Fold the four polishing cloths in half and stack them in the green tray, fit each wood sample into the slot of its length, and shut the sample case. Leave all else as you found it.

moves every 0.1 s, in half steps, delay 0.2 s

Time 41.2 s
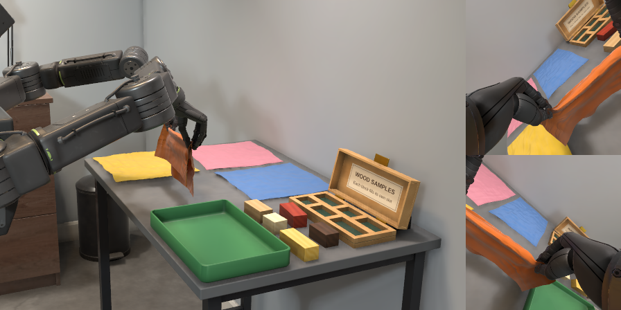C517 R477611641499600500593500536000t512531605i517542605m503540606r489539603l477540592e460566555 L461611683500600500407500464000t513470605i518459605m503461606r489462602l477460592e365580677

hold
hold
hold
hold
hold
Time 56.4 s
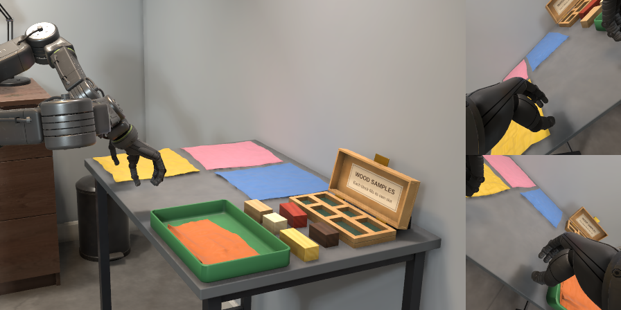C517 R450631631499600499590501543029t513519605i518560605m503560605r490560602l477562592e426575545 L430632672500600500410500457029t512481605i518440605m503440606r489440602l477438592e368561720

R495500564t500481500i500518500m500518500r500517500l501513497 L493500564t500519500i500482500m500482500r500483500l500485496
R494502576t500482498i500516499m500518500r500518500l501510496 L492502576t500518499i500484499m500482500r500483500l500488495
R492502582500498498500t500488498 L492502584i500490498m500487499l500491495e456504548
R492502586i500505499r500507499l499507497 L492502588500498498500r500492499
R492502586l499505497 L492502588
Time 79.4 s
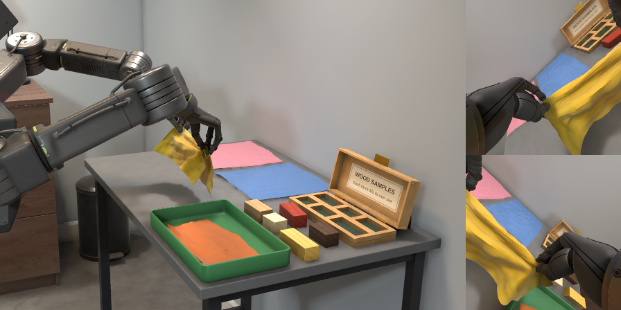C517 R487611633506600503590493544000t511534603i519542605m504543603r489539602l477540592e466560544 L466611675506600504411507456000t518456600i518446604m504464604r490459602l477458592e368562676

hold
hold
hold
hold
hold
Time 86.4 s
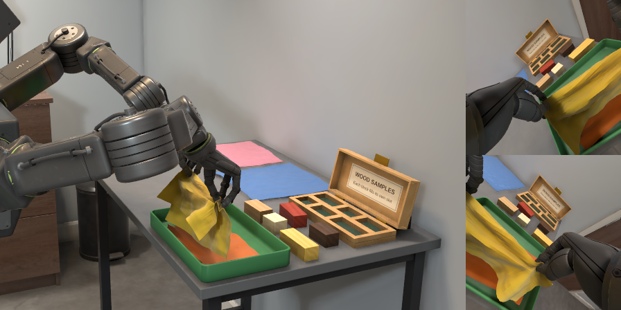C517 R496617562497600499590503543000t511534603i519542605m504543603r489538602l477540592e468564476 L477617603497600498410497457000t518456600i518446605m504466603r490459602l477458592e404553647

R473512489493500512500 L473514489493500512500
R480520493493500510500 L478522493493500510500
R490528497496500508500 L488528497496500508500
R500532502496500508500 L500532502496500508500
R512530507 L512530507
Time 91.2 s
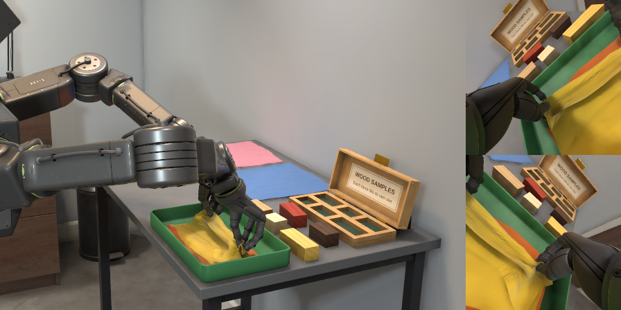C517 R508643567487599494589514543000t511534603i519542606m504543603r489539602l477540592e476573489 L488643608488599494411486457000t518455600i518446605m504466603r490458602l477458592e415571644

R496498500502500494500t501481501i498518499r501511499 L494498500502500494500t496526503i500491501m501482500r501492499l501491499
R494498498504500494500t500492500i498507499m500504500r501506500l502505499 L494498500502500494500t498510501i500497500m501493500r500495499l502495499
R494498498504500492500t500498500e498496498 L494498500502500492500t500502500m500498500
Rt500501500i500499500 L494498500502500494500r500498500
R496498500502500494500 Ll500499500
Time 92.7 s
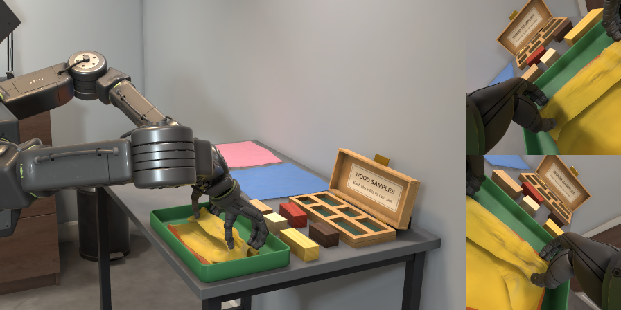C517 R508643567494600497590507543034t513516604i517562605m504563605r489563602l477564592e475572487 L488643608494600497410493456034t512484605i517438605m503437605r490437602l477436592e414570645

R502462504504500492500 L502462502504500494500
R500460502 L502462502504500492500
R500464502502500494500 L502464502
R500472502502500494500 L500472502502502494500
R500478502 L500480502
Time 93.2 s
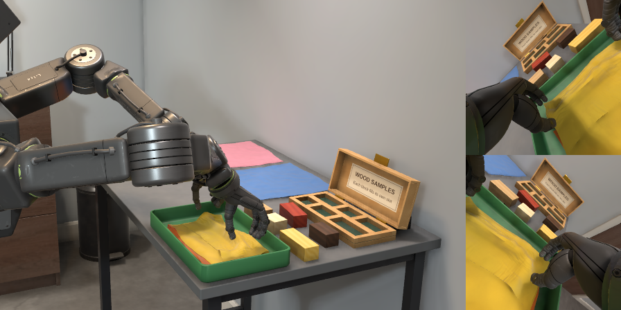C517 R508637567498600499590502543034t513516604i517562605m504563605r489563602l477564592e474571486 L489637609498600499410498456034t512484605i517438605m503437605r490437602l477436592e413566644

L498486502
hold
hold
L498498500
hold
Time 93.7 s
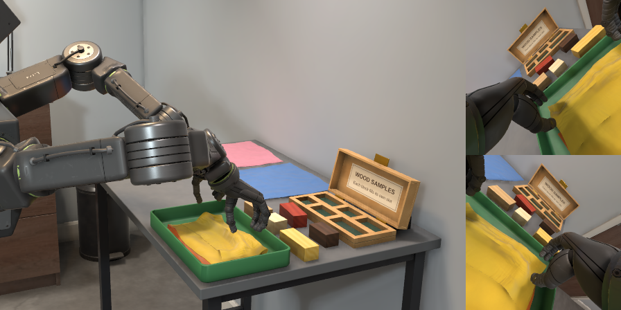C517 R509634568500600500590500543034t513516604i517562605m504563605r489563602l477564592e474570485 L489633609500600500410500457034t512484605i517438605m503437605r490437602l477436592e412564645

hold
R494500504t500505500i500496500m500494500r500494500l500495500 L496498506
R490500509498500502500t500510500i500490500m500489500l500490500 L493496514
R483502519498500504500t501508499i500497500m500498500l500495500 L491492528
R477502527496500506500t500501500m500499500l500500499 L490490540
R468504536496500508500t500502500i500498500m500497500r500495500l500497500 L487488551500498500500
R462504542495500510500 L485486561e470494533
R457506548495500510500t500503500l500496500 L483486567e466492534
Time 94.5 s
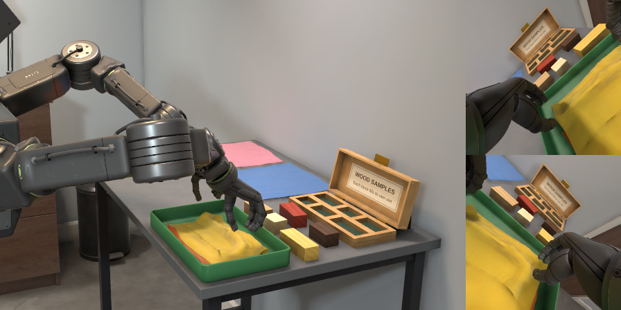C517 R507634570499600499590502543021t513524604i518557605m504557605r489557602l477558592e475569487 L488633612500600500410500457034t512484605i517438605m503437605r490437602l477436592e410564647

R457506548495500510500t500506499i500498500m500498499 L482484569
R457508548493500510500t502518494i500491497m500495498 L482484569
R458510546493500512500t500501500i500499500m500499500 L482484569
R460518542495500512500t501508497i500495498m500497499 L482484571
R464526536495500510500t499491503i500504502m500502501 L482484569
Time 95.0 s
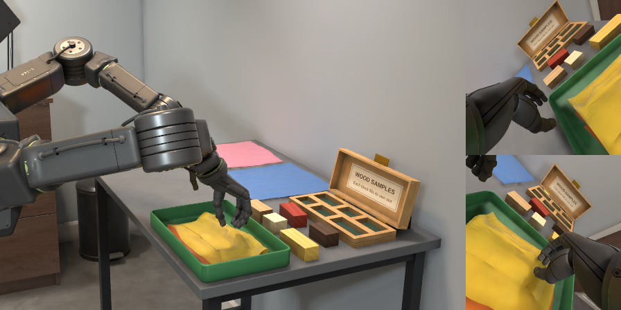C517 R500635578492600496590509543008t513531603i517552605m504551605r489553602l477554592e477568497 L486630624500600500410500457034t512484605i517438605m503437605r490437602l477436592e403563653

R471532527498500508500t499493502 L485484565
R477534519498500506500 L485486555e471498521
R483530513498500504500i500501500 L488490543
R488524507e503508520 L490492532
R492516504e501502514
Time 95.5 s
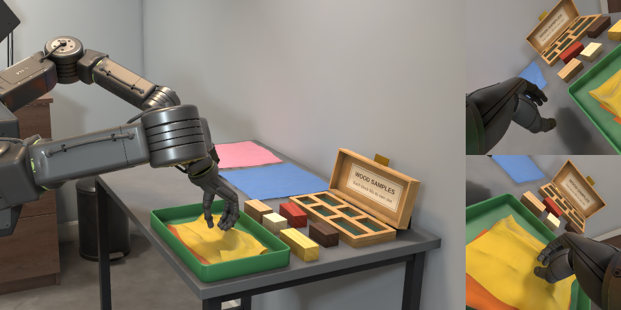C517 R493640585486599493589516543012t513528604i518552605m504552605r489552602l477554592e478569505 L483628637500600500410500457034t512484605i517438605m503437605r490437602l477436592e396563660

L495496510
hold
hold
hold
hold
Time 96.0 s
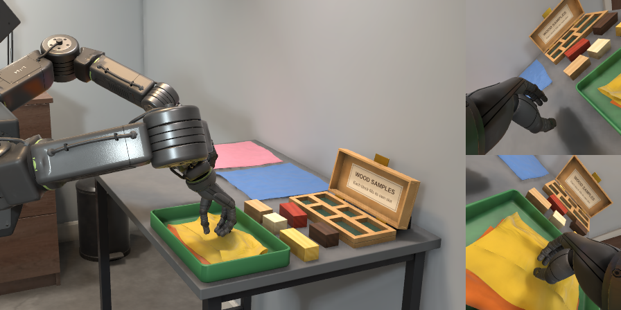C517 R492644586485599492589517542013t512526604i518552605m504552605r489552602l477554592e478570507 L482627641500600500410500457034t512484605i517438605m503437605r490437602l477436592e394562661

hold
L498498498
L500498496
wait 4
R498500500
R498504500
R498508500
R498510500500500502500
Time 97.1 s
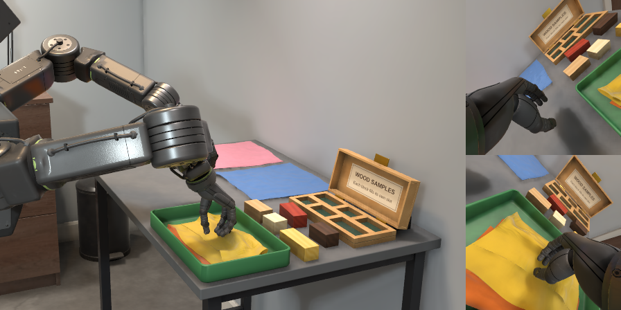C517 R492644586485599492589517542013t512526604i518552605m504552605r489552602l477554592e478570507 L482627641500600500410500456034t512484605i517438605m503437605r490437602l477436592e394562661

R498512500
R498512498
R498512498
R498510498
R498510500
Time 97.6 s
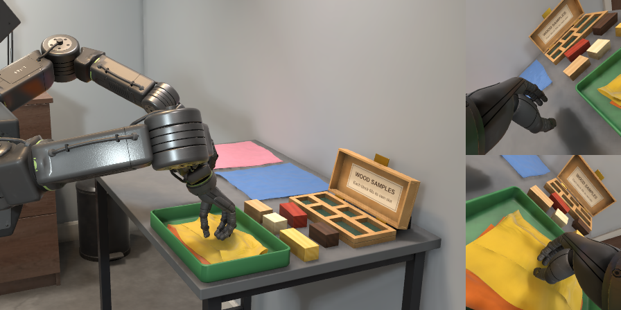C517 R492646586484598492589518543013t512526604i518552605m504552605r489552602l477554592e479571508 L482627641500600500410500457034t512484605i517438605m503437605r490437602l477436592e394562661

R498512500
R498498500
R498498498i500501501m499501500
Rm499502501
hold
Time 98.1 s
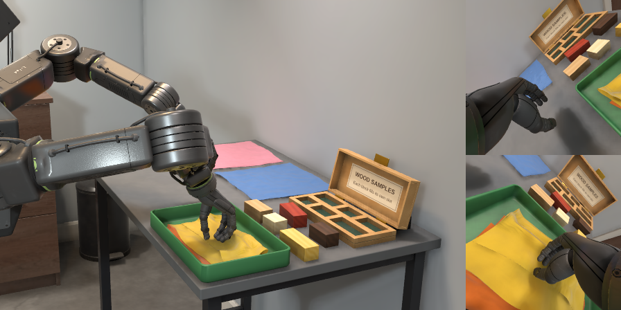C517 R492647586484598492589518543012t512526604i517551605m504551605r489552602l477554592e479572508 L482627641500600500410500456034t512484605i517438605m503437605r490437602l477436592e394562661

Rm500502501
hold
Ri501502500
hold
R496500498
R494500498
R490500495i500501501
R488500493
R484500493
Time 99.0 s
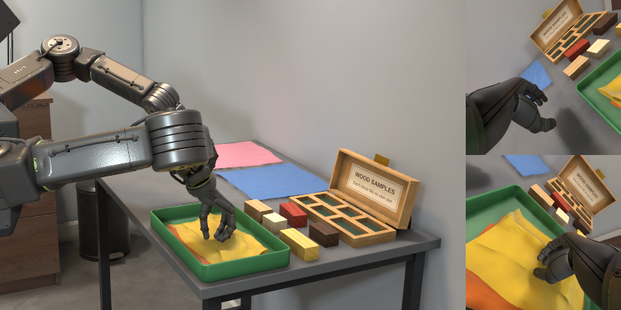C517 R492647586484598492589518542013t512526604i518552605m503552605r489552602l477554592e479572508 L482627641500600500410500457034t512484605i517438605m503437605r490437602l477436592e394562661

R482500491i499500500
R482500491
R482500491
R482500491
R482500491m501500500
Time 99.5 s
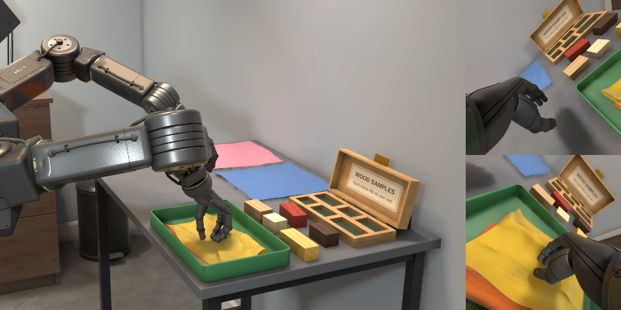C517 R490647585484598492589517543014t512526604i517553606m503553606r489552602l477554592e479571507 L482627641500600500410500457034t512484605i517438605m503437605r490437602l477436592e394562661

R482500491
R482500491m500499499
R484500491
R486500493i501500499
R490500495
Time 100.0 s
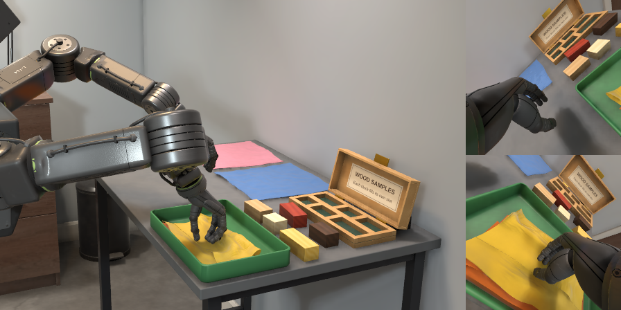C517 R487647583484598492589518542014t512526604i517553606m504553606r489552602l477554592e479571506 L482627641500600500410500457034t512484605i517438605m503437605r490437602l477436592e394562661

hold
R494500498i500499500
R496500498
Ri500499501m500500501
hold
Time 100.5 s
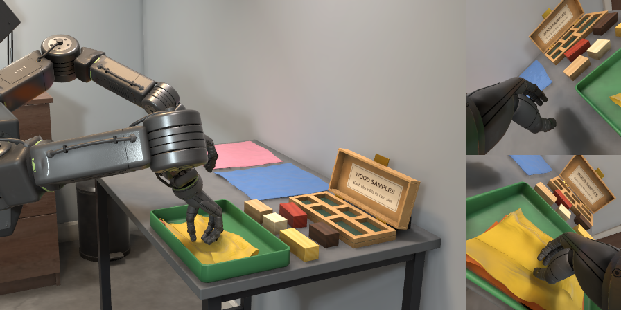C517 R485647582484598492589518542013t512526604i518553605m503552605r489552602l477554592e478571505 L482627641500600500410500457034t512484605i517438605m503437605r490437602l477436592e394562661

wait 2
R500500500
R502500500
R504500502i500501500m500501500
R508500504
R510500505i499502500
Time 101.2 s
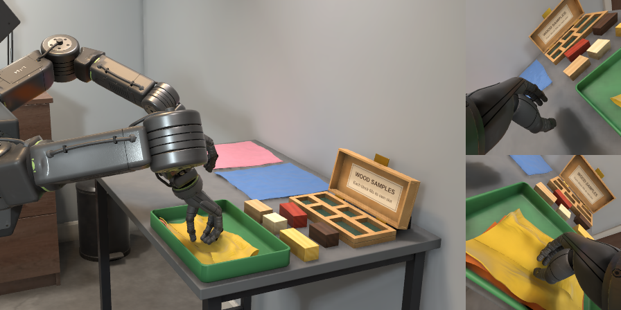C517 R485647582484598492589518542013t512526604i518551606m503552605r489552602l477554592e478571505 L482627641500600500410500456034t512484605i517438605m503437605r490437602l477436592e394562661

R514500507
R516500507
R516500507
R516500507
R516500507500500498500
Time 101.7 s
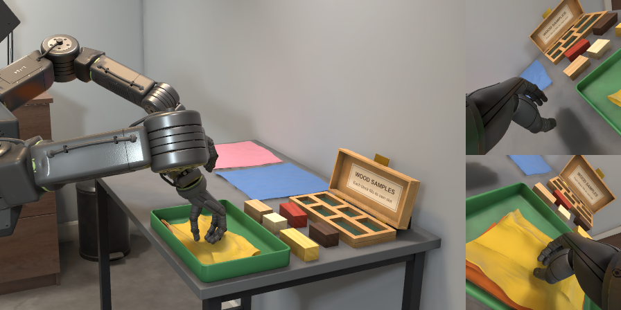C517 R487647583484598492589518543013t512526604i517552605m503552605r489552602l477554592e479571506 L482627641500600500410500457034t512484605i517438605m503437605r490437602l477436592e394562661

R514500509i501502500
R516500509m500502500
R516500509
R516500507
R514500507
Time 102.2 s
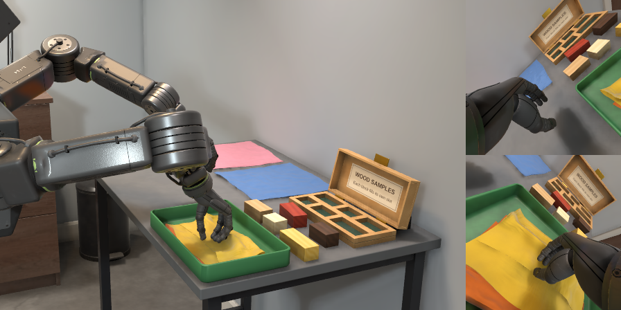C517 R490647585485598492589517542013t512526604i517552605m503552605r489552602l477554592e479572507 L482627641500600500410500457034t512484605i517438605m503437605r490437602l477436592e394562661

R512500505
R510500505i500501501
Rm500500501
hold
R500500500i500502501
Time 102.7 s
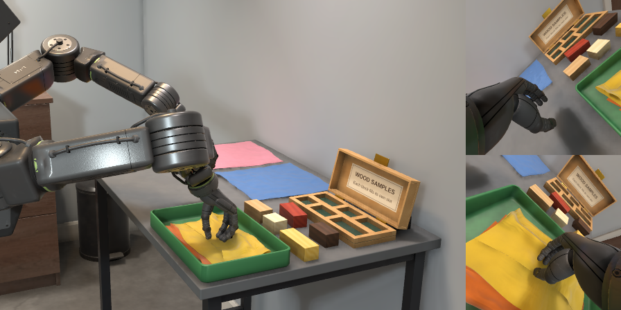C517 R493647586485599492589517542014t512526604i518552605m503553605r489552602l477554592e479572508 L482627641500600500410500457034t512484605i517438605m503437605r490437602l477436592e394562661

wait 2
R498494500502500498500
R498484500502500496500
R498472498504500494500i500503500
R498462498504500492500i500501500
R498462498504500492500i500499499
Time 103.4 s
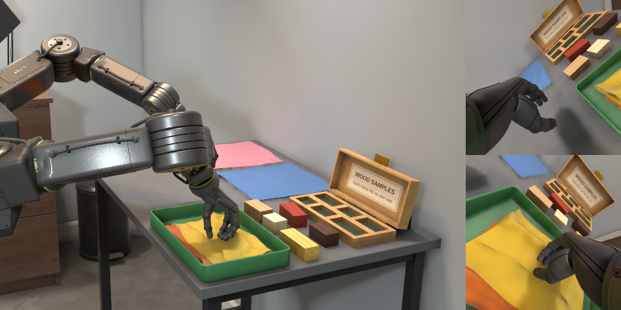C517 R494646587485599493589516543014t512526604i518553606m503552606r489552602l477554592e479572508 L482627641500600500410500456034t512484605i517438605m503437605r490437602l477436592e394562661

R496466498504500492500
hold
R498486500
R498494500
hold
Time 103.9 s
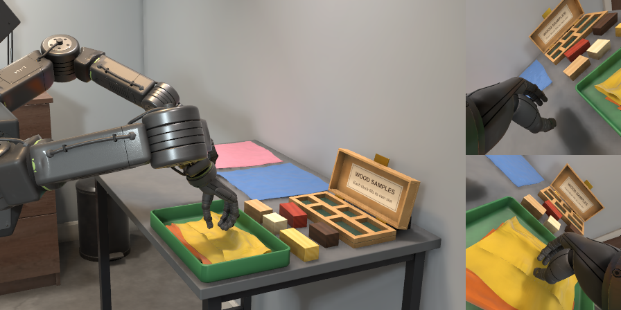C517 R494640587490599496590511543014t512526604i518552605m503553606r489552602l477554592e478569506 L482627641500600500410500457034t512484605i517438605m503437605r490437602l477436592e394562661

hold
R500496504t500497500i500503500m500503499r500503500l500503500 L498500502t500503500i500497500m500498500r500498500l500497500
R503494510500498498500t500491500i500509500m500508499r500509500l500509500 L500500506t500508500i500492500m500492500r500492500l500492500
R507492520502498496500t500486500i500514500m500513500r500514500l500511500e499492522 L501502512t500513500i500487500m500487500r500487500l501490500
R510488531502500494500t500483500i500517500m500517500r500517500l499517500e498492530 L505502518t500517500i500483500m500483500r500485500l500485497
R514484539504500494500t500482500i500518500m500517500r501514500l500516499 L507504524t500518499i500483500m500482500r500483500l500485494
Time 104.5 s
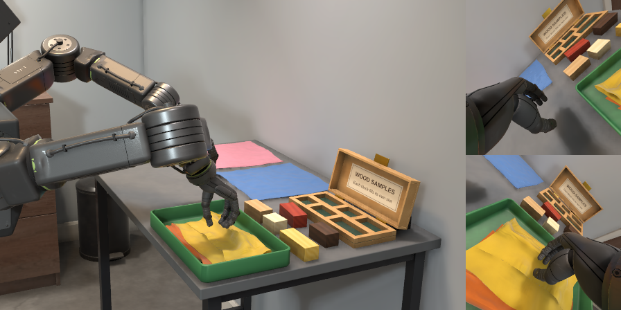C517 R494639587490599496590510543016t512525604i518554605m503554605r489554602l477556592e478569506 L482627641500600500410500457036t512485605i517436605m503436605r490436602l477434592e394562661

R516480547504500492500t500481500i500516500m500519500r500517500l501515497 L508506530t500515498i500488499m500485499r500485500l499488494
R517478551504500492500t500482499i500517499m500519500r500519499l501513495 L508506534500500498500i500493499m500491500l500494497
R519478555504500492500t500487498i500512499r500515499l500510495 L508506534i500496499l499495498
R519478555504500492500r500509499l499507496 L508506534m500499500
R519480555504500492500 L510506535
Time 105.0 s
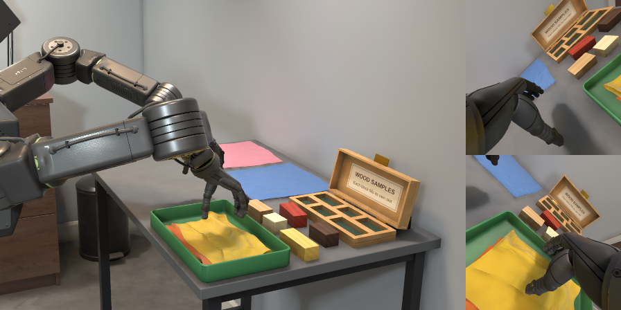C517 R497636595495600498590506544073t512497605i518582605m503582606r489581603l477581589e478568512 L484628646500600500410500457080t512509603i518413605m503411605r489411602l477415587e394564662

R519482555505500490500l500501500 L510506535
R521482553 L510506535
R523486553502500492500 L510508535
R523488553l500501500 L510506535502500498500
R525492555 L510506535
